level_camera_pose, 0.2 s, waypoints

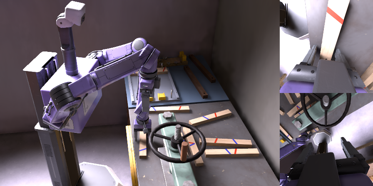R 24 737 1001, 0 100 0, -22 0 -98, 94. L -1 1182 1253, 0 100 0, 100 0 -1, 64. Base. Camera 1197, -1 57 82, 100 1 0
R506684500500600500478500402094 L500796563500600500600500499064 B500500500

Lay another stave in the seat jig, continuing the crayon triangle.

L500796563500600500600500499024
